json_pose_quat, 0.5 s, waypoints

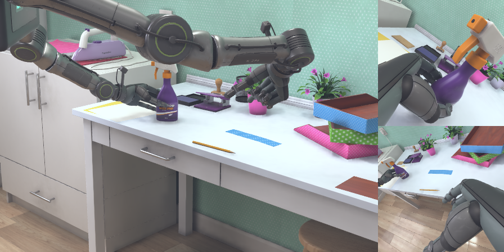R 664 133 266, -73 30 -61, 57 76 -31, 73, tips 18 -7 148, 18 117 149, 7 52 88, -12 47 78, -26 46 70. L 455 804 69, 90 -15 -41, -16 -99 0, 45, tips 18 -25 148, 25 -88 149, 4 -88 149, -15 -86 145, -32 -86 130. Camera 474 -1468 681, 3 95 -30, 100 -3 1
{"right": {"position": [0.664, 0.133, 0.266], "rotation": [0.441, -0.344, -0.829, 0.003], "gripper": 0.073, "thumb": [0.018, -0.007, 0.148], "index": [0.018, 0.117, 0.149], "middle": [0.007, 0.052, 0.088], "ring": [-0.012, 0.047, 0.078], "little": [-0.026, 0.046, 0.070]}, "left": {"position": [0.455, 0.804, 0.069], "rotation": [0.043, 0.835, -0.070, 0.543], "gripper": 0.045, "thumb": [0.018, -0.025, 0.148], "index": [0.025, -0.088, 0.149], "middle": [0.004, -0.088, 0.149], "ring": [-0.015, -0.086, 0.145], "little": [-0.032, -0.086, 0.130]}}

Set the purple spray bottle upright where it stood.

{"right": {"position": [0.665, 0.133, 0.266], "gripper": 0.074, "thumb": [0.018, -0.006, 0.148], "index": [0.018, 0.118, 0.149], "middle": [0.007, 0.052, 0.087], "ring": [-0.012, 0.048, 0.078], "little": [-0.025, 0.046, 0.070]}, "left": {"position": [0.474, 0.801, 0.090], "rotation": [0.069, 0.832, -0.108, 0.539], "gripper": 0.030, "thumb": [0.020, -0.052, 0.141], "index": [0.024, -0.072, 0.146], "middle": [0.005, -0.080, 0.147], "ring": [-0.015, -0.081, 0.144], "little": [-0.032, -0.084, 0.130]}}
